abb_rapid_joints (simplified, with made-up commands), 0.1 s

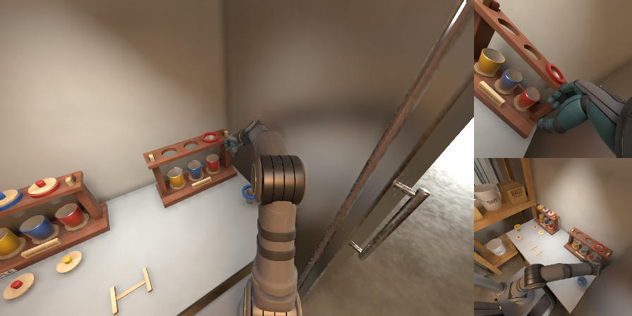R joints 36 23 5 87 45 35 -63, 569 -218 234, 20 3 -98, 98 1 20, 31, tips 13 18 105, 20 61 105, 5 61 105. Torso joints 586. Base. Camera 12 111 711, 66 -42 -62, -54 -84 0
MoveAbsJ [36.4,23.4,4.6,87.4,44.6,35.1,-62.6], v10, fine, tool0;
g_MoveTo 30.6;
Set_thumb [12.8,17.6,104.6];
Set_index [19.8,60.9,105.1];
Set_middle [5.1,60.7,105.4];
Set_torso [586.1];
Set_base [0.0,0.0,0.0];

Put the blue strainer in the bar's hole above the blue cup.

MoveAbsJ [43.3,18.3,6.1,102.2,55.4,32.2,-78.7], v600, fine, tool0;
g_MoveTo 30.2;
Set_thumb [13.1,17.6,104.6];
Set_middle [5.0,60.6,105.3];
Set_base [0.1,0.1,0.0];
